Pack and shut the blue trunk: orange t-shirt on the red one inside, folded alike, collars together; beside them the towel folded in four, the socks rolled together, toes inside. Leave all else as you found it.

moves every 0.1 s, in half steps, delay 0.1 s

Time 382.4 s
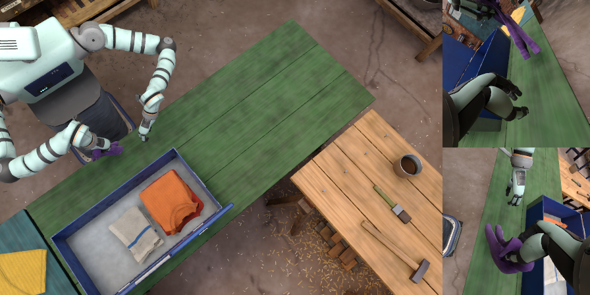C572 R388819351458591497591542505004t513525606i517542605m503541606e320790323 L427849377500600500539500592024t513479604i518442606m503442605e447821469

R496498501
hold
hold
hold
hold
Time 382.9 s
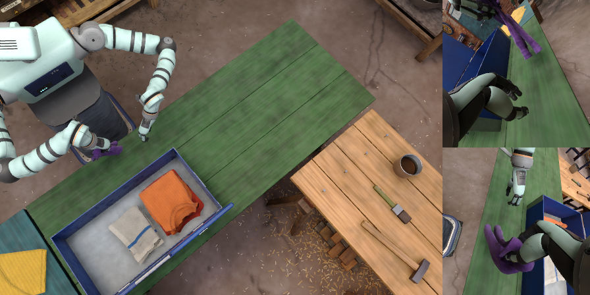C572 R388819351458591497591542505004t513525606i517542605m503541606e320790323 L427849377500600500539500592024t513479604i518442606m503442605e447821469

hold
R493498498500494500500
R486500496500488500500
R482502494500486500500
R479502494500484500500
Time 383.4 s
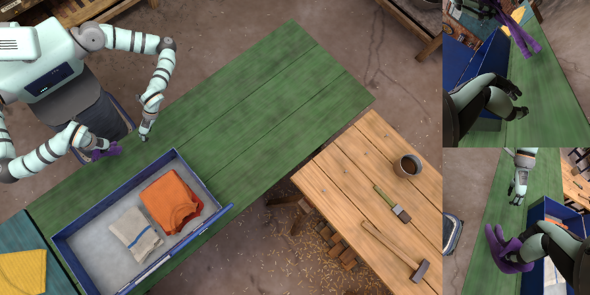C572 R387819350458591495590542509004t513525606i517542605m503541606e319791323 L427849378500600500539500592024t513479604i518442606m503442605e447821469

R479502494500482500500
R478502492500480500500e491522495
R478502492500480500500
R478504492501482502500
R479502494501482502500
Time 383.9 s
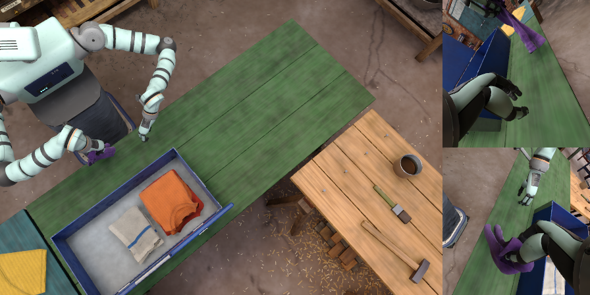C572 R382821348460591488587542525003t513525606i517542605m503541606e315795321 L427849377500600500539500592024t513479604i518442606m503442605e447821469

R481502495500482500500
R482502494498484501500
R485502494498488501500
R495508497500494500500
R504514499502498499500
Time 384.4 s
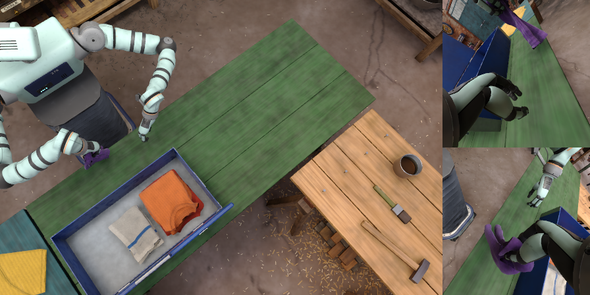C572 R377822346461590482582543538003t514525606i517542605m503541606e312798319 L427849377500600500539500592024t513479604i518442606m503442605e447821469

R508518501
R510520499500500497500
R514520498500500494500
R516520497502500493500
R520520496504500492500e510540512
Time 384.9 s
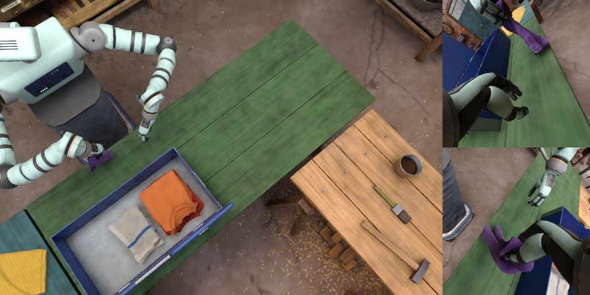C572 R380828345464592483583540539003t514525606i517542605m503541606e313803320 L427849377500600500539500592024t513479604i518442606m503442605e447821468

R523520496505500491500e512544514
R525520495504500489500
R526520497504500489500
R523518496505500488500
R520518496505500488500
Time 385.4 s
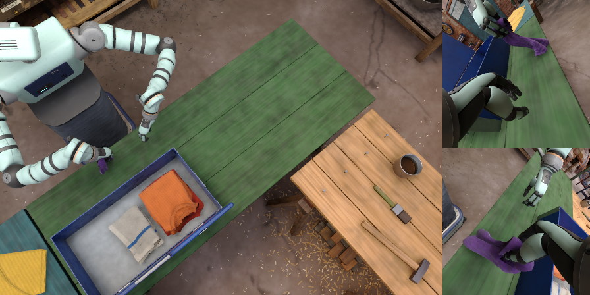C572 R388834344472595487586531541003t514525606i517542605m503541606e316813324 L427849377500600500539500592024t513479604i518442606m503442605e447821468

R517516499505500488500
R514516498505500488500
R514514498504500486500
R514514498504500486500
R512512498505500488500
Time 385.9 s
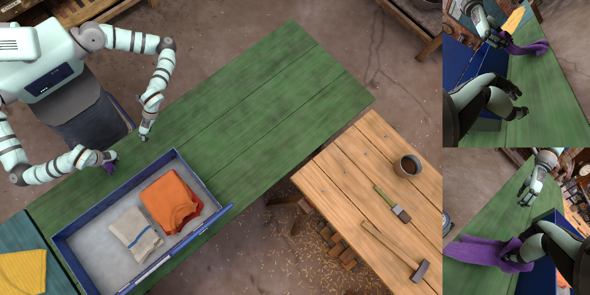C572 R394840343483598492589519542003t514525606i517542605m503541606e316822327 L427849377500600500539500592024t513479604i518442606m503442605e447821469

R509510498505500488500
R507510499504500489500
R507510499504500489500
R506506500505500491500
R503504500505500491500
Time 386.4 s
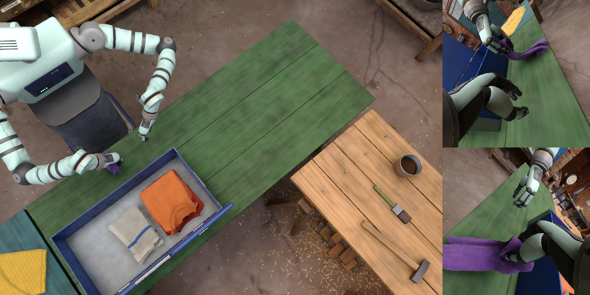C572 R398844343494600496590507542003t514525606i517542605m503541606e314829329 L427849377500600500539500592024t513479604i518442606m503442605e447821469

R503504500504500492500
R500504500502500493500e499518511
R498500501e502514509
hold
hold
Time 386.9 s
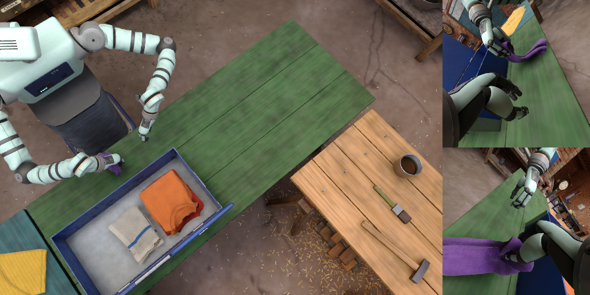C572 R399845343500600499590500543003t514525606i517542605m503541606e313833331 L427849377500600500539500592024t513479604i518442606m503442605e447821469

hold
R503500503502502496500 L500496503
R507504505503504495500 L502498506500498500500
R507504505502504493500 L505498509
R508506504504504492500 L505496509
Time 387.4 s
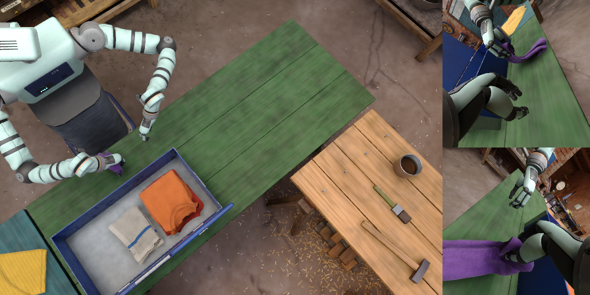C572 R400846344502600501591497541003t514525606i517542605m503541606e314835332 L428849378500600500538500592024t513479604i518442606m503442605e447821469

R511506507504506492500 L506496508
R509506508502506490500 L508498509
R509506508504506489500 L509498511
R509508508504506489500 L507498512500498500500
R509508508504506489500 L506498510
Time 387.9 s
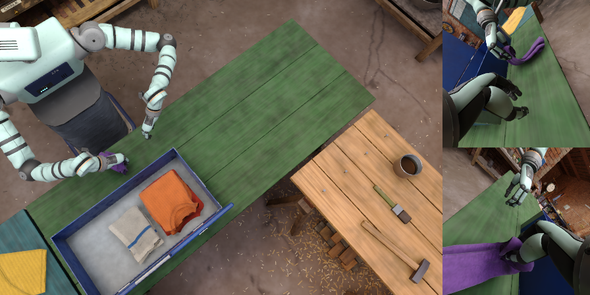C572 R404849345511599504593488536003t513526606i517542605m503541607e313839336 L430849381500600500538500593024t513479604i518442606m503442605e447820472

R509508508504508489500 L509498511
R508506509505508488500 L510498512
R508506509504506486500 L509498511
R508504509503506487500 L509498511
R508504509503506487500 L509498511500498500500
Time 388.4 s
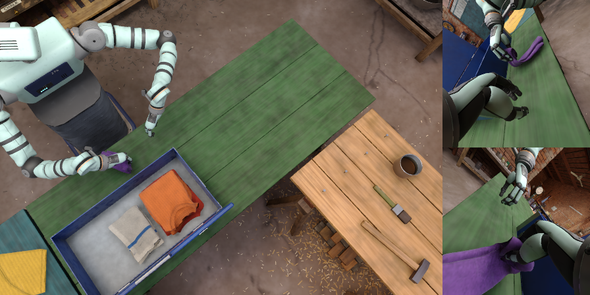C572 R407852348523597507593476529003t513526606i517542605m503541607e311846340 L433850384500600500537500593024t513479604i518442606m503442605e447820476

R506504510503506487500 L507498512
R505506509503506487500 L507496512
R505504509503506487500 L509498511
R505502509504506489500 L509498511
R504504507504506489500 L506498510
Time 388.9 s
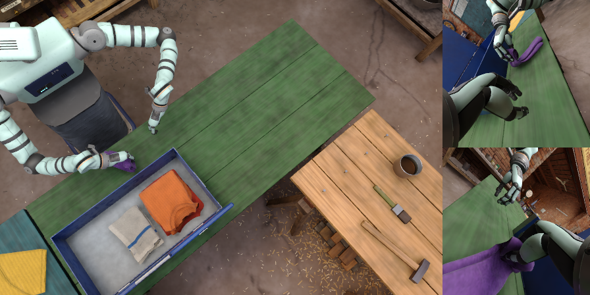C572 R410854350534594508591465523003t513526606i517542605m503541607e310851346 L436850387500600500536500593024t513479604i518442606m503442605e447819479

R502502506502506490500 L506498510499498498500
R502500506502506490500 L506498508
R502500506502504490500 L504496507
R502502506501504492500 L504496507
R501500504502504493500 L505498506
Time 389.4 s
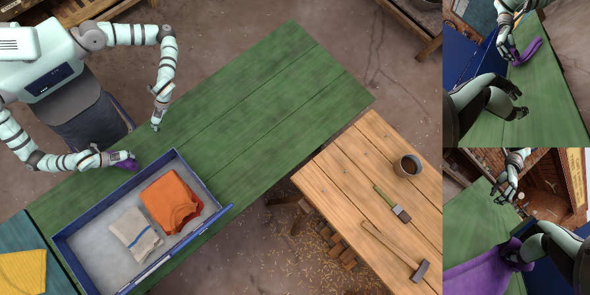C572 R412855352542590508588457518003t513526606i517542605m503541607e308856350 L439850389500600499536501593024t513479604i518442606m503442605e446818482

Re496500498
R497496503 L498496501
hold
hold
R498498504499502496500
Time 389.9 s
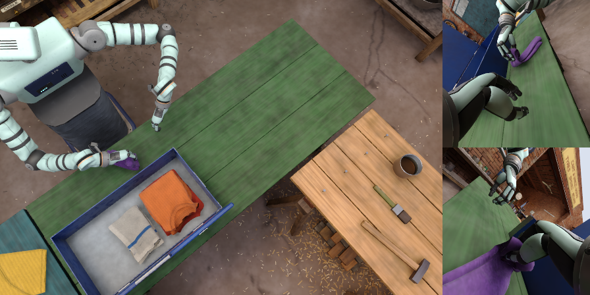C572 R412855352545589508588455516003t513526605i517542605m503541607e307857351 L440850390500600499536501593024t513479604i518442606m503442605e446818483

R499498508501504492500
R499500511502504490500
R499500511502504490500e490508506
R499500511501504489500e486506502
R499500511501506489500e487508506
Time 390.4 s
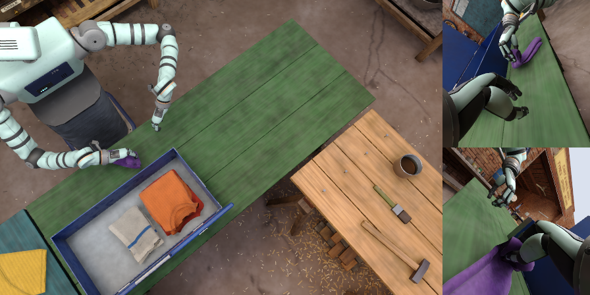C572 R413855355551585507585448513003t513526605i517542605m503541607e305859354 L440850390500600499536501593024t513479604i518442606m503442605e446818483

R499502514503506487500e486510512
R497502513503506485500e485512513
R499502511501506486500e485512513
R498504510501506486500e486510512
R498506510501504486500
